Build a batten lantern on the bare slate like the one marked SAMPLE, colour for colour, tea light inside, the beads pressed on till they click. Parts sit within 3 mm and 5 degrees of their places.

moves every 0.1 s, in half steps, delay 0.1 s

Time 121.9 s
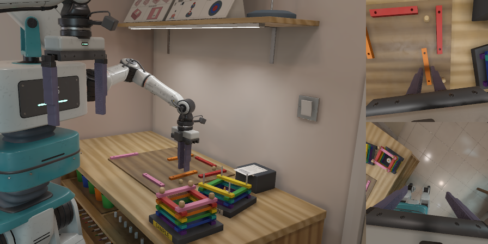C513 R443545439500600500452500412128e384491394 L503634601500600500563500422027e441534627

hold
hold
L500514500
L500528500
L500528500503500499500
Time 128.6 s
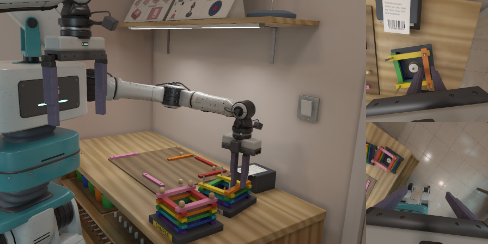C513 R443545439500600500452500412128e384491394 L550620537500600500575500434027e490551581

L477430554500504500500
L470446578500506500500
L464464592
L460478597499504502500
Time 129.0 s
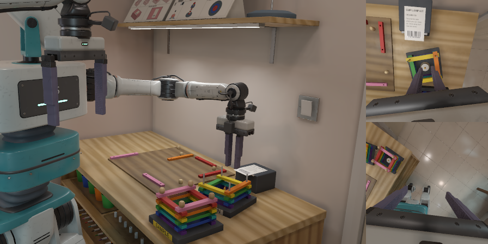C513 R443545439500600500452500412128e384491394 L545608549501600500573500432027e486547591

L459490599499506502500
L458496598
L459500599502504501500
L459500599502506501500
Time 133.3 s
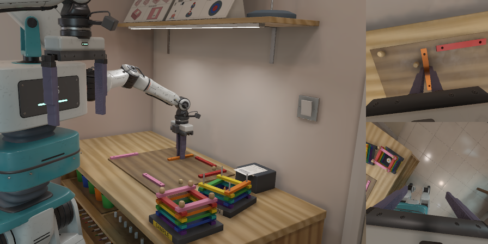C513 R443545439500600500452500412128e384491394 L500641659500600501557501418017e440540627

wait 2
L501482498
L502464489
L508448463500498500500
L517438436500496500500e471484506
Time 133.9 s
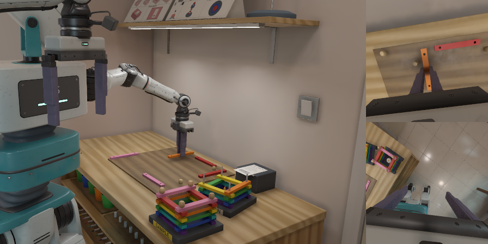C513 R443545439500600500452500412128e384491394 L501636657500600501557501418017e438539628

L525440415500494500500e479490504
L527450404497494501500
L527456400499494502500
L528460398499492502500
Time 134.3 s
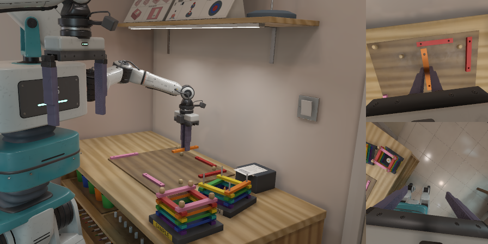C513 R443545439500600500452500412128e384491394 L507622636500600501561501420017e434536629

L529464396497492501500
L530466395498494499500
L529468396500494500500
L529472396499492502500
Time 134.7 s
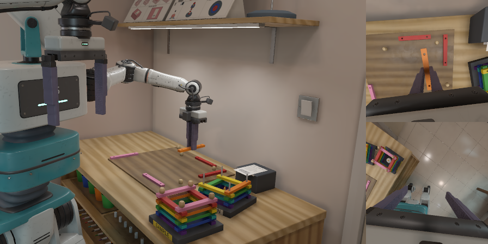C513 R443545439500600500452500412128e384491394 L513615616501600501564501423017e438535628

L530476395497492501500
L531480393498492499500
L531486393500494500500
L531492390500494500500
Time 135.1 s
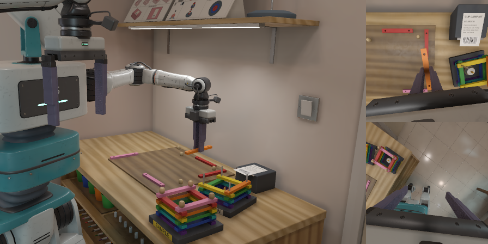C513 R443545439500600500452500412128e384491394 L519610593500600501569500427017e449538624

L531498390500492500500
L531502393500492500500
L531506397498494499500
L527510404498494499500e559512452
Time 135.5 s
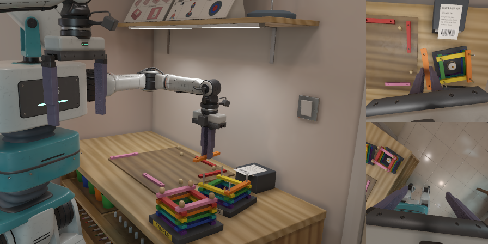C513 R443545439500600500452500412128e384491394 L526610569500600501572501431017e465542615

L520512428e545504459
L514510453498498499500
L508506475498498499500
L504502489
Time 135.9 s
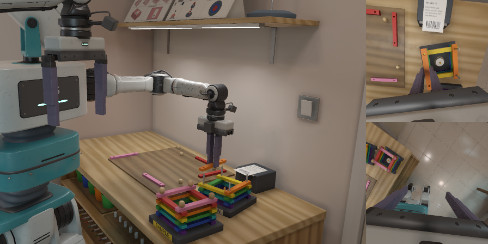C513 R443545439500600500452500412128e384491394 L530612555500600501574501433017e475544606

hold
hold
hold
L497510501
L497518501
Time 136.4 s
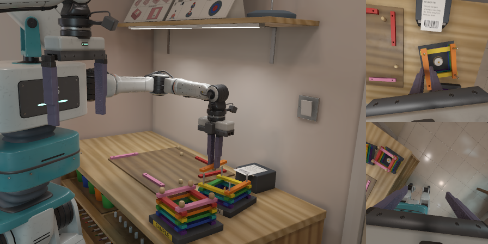C513 R443545439500600500452500412128e384491394 L530612554500600501574500433017e476545606

L499524502499498502500
L500528500
L500538500500500500500
L500544500
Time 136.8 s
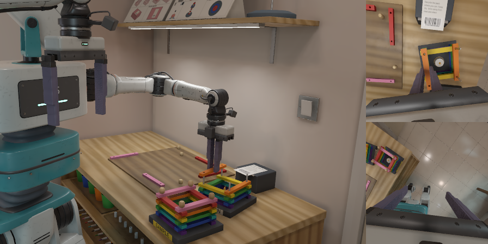C513 R443545439500600500452500412128e384491394 L530617554499600500575501434017e476546605

L500536500
L500522500
L500510500
hold
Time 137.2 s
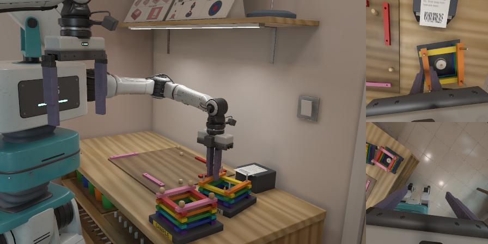C513 R443545439500600500452500412128e384491394 L530625554500600500575500434017e476547605

hold
L500502500500500500510
hold
hold
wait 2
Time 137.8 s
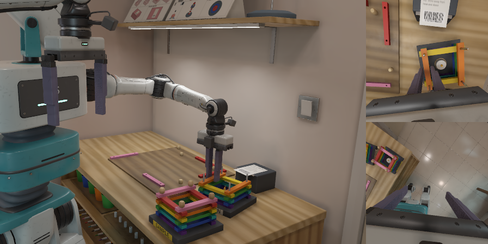C513 R443545439500600500452500412128e384491394 L530625554500600500575500434027e476547605

hold
L500496500
L500484500
L501468503
L502448515500502500500
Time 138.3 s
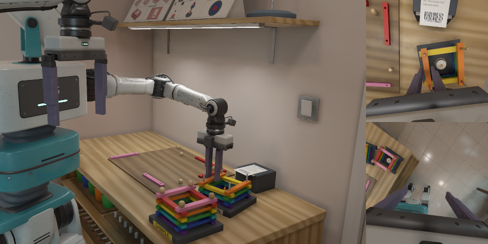C513 R443545439500600500452500412128e384491394 L530624554500600500575500434027e476547605

L502434532500506500500
L505444559500508500500
L507468586500510500500
L509498598500512500500
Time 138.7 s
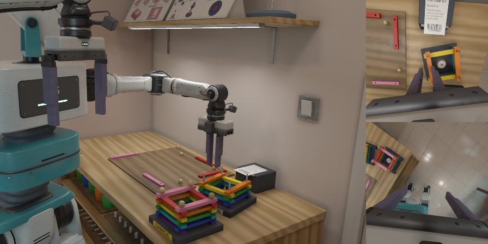C513 R442545439500600500452500412128e384491394 L531611564500600500572500430027e470544611

L509520598502512501500
L509538594502510501500
L509548590500510500500
L509556587500510500500
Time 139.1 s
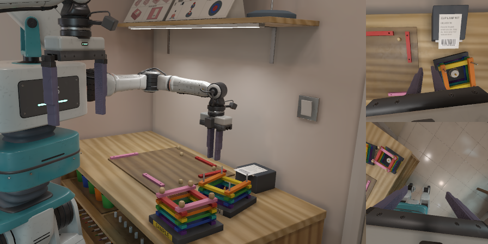C513 R443545439500600500452500412128e384491394 L533616585500600500565500424027e464543616

L506560583500512500500
L506558576501510498500
L507552567501508498500
L505540547501506498500
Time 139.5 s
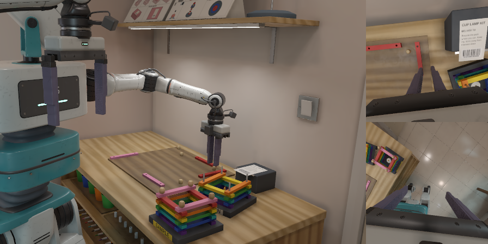C513 R443545439500600500452500412128e384491394 L534627600499600500560500420027e463543617

L504526528501506498500
L502512515
L500504507
hold
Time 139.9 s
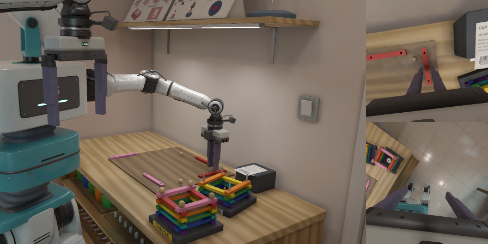C513 R443545439500600500452500412128e384491394 L535634608500600500557500418027e464544616

hold
L500500500
hold
L500504500
L500516500499500502500
L501526498
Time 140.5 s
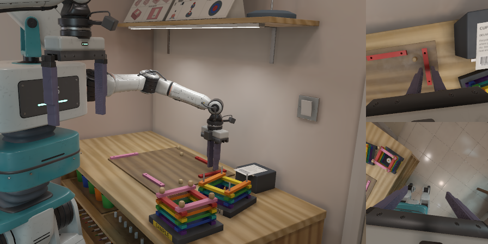C513 R443545439500600500452500412128e384491394 L535634608500600500557500418027e463544616

L501528498
L500522500
L500516500
L500510500
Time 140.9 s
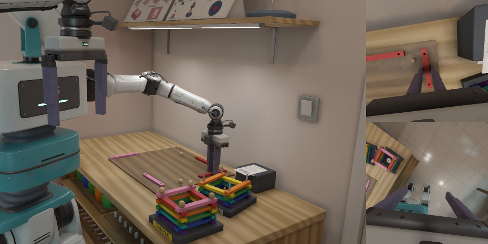C513 R443545439500600500452500412128e384491394 L535640608499600500557500418027e465546615

L500506500
L500502500
hold
L500500500500500500473
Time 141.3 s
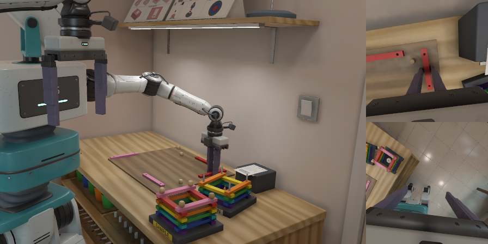C513 R443545439500600500452500412128e384491394 L535641608500600500557500418027e466546615

hold
hold
hold
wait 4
L500484500
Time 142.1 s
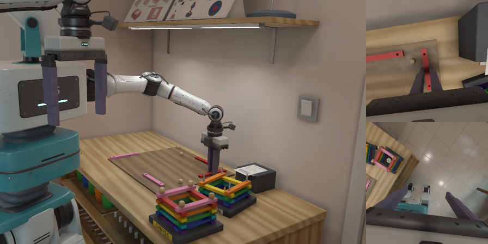C513 R443545439500600500452500412128e384491394 L535641608500600500557500418017e466546615

L501464498500502500500
L503446490500510500500
L505434484500520500500
L505434475500528500500
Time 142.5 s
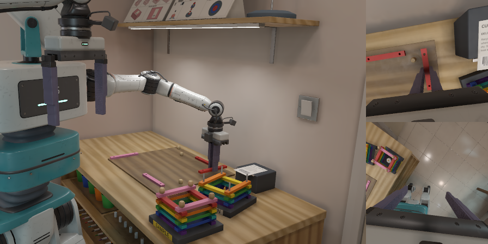C513 R443545439500600500452500412128e384491394 L535632607500600500552500415017e464544616

L506440474500534500500
L509444470502538501500
L510448464499538502500
L512454456499538502500
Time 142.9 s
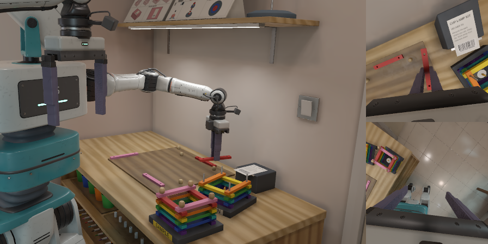C513 R443545439500600500452500412128e384491394 L537620602500600501532500405017e464543616

L514460450500538500500
L516470446500538500500
Re498500499 L515478444500536500500e528498477
L517486440500536500500
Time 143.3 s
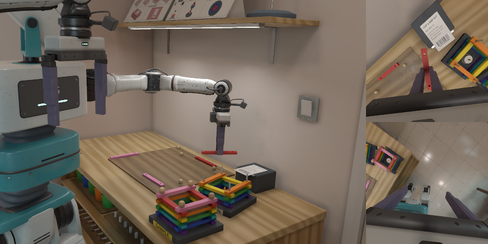C513 R443545439500600500452500412128e384491394 L540611590500600500500500400017e470543612

L518492439500538500500
L516498438500538500500
L516500438500536500500
L517504436500536500500
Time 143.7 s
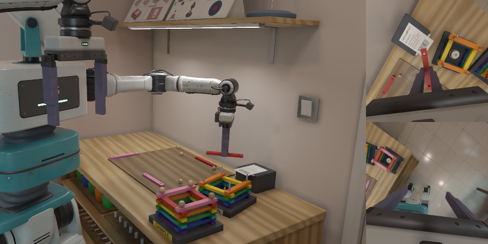C513 R443545439500600500452500412128e384491394 L544610576500600501472501404017e476544605

L519506437498538499500
L518508439498538499500
L516510442500536500500
L514510450500530500500
